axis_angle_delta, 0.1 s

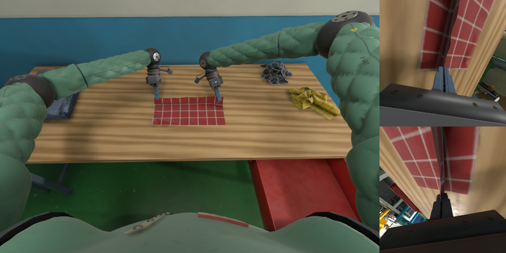R 778 -162 853, -47 -34 -81, 87 1 -50, 2. L 792 183 851, -50 -4 -86, -86 -1 50, 2. Base. Head 0 54. Camera 141 1 1496, 57 0 -82, 0 -100 0

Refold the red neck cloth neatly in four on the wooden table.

right position: 1.1 0.1 -1.7; rotation: -0.01 1.00 0.00 3.1; gripper: 0.0
left position: 1.3 0.0 -1.7; rotation: -0.01 1.00 0.00 3.1; gripper: 0.0
base: 0.0 0.0 0.0
head: 0.1 0.0
